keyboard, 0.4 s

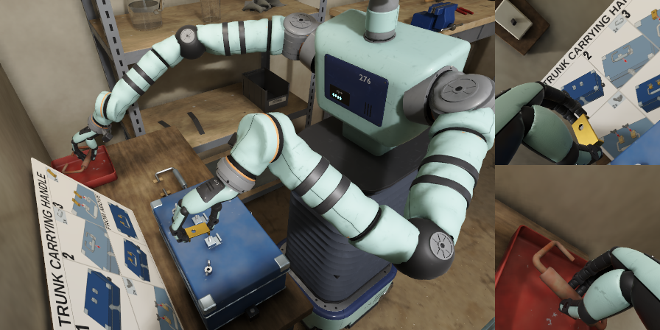R -504 622 774, -10 99 -1, -99 -10 -6, 13, tips 13 28 105, 17 53 106, 3 53 105. L -94 443 348, -16 99 -6, 85 17 50, 35, tips 13 -15 105, 20 -62 105, 6 -62 105. Base. Camera 690, -1 65 76, 100 2 0

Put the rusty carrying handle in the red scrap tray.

R> d2 s2 x13 thumb -1 0 0 index 0 -1 -1 L> x15
